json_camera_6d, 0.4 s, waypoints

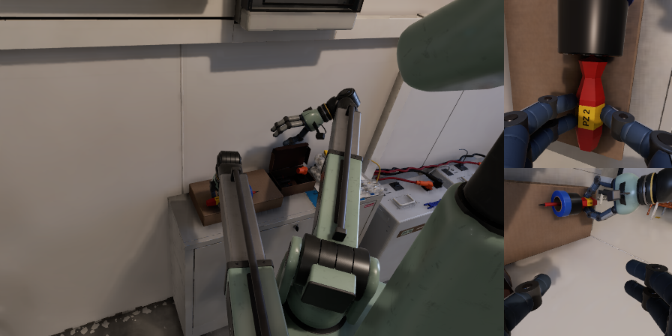R 101 -105 1158, -85 46 27, -44 -34 -83, 76, tips 0 -47 145, 12 46 146, -12 46 147. L -115 107 1176, -20 51 84, 35 84 -42, 21, tips 0 20 145, 12 -18 146, -12 -18 146. Camera 907, 12 -78 -62
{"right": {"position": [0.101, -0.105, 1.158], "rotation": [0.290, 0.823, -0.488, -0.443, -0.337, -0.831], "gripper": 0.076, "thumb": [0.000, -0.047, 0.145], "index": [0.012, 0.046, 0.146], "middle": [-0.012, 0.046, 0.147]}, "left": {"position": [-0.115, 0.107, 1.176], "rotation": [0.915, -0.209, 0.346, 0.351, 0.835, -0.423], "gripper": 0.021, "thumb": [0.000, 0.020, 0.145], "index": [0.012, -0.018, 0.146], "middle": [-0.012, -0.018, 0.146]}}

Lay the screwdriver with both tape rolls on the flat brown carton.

{"right": {"position": [0.101, -0.105, 1.158], "rotation": [0.291, 0.823, -0.488, -0.443, -0.337, -0.831], "gripper": 0.075, "thumb": [0.000, -0.047, 0.145], "index": [0.012, 0.046, 0.146], "middle": [-0.012, 0.046, 0.146]}, "left": {"position": [-0.115, 0.107, 1.176], "rotation": [0.915, -0.207, 0.347, 0.350, 0.835, -0.424], "gripper": 0.037, "thumb": [0.000, 0.030, 0.145], "index": [0.012, -0.029, 0.146], "middle": [-0.012, -0.030, 0.146]}}
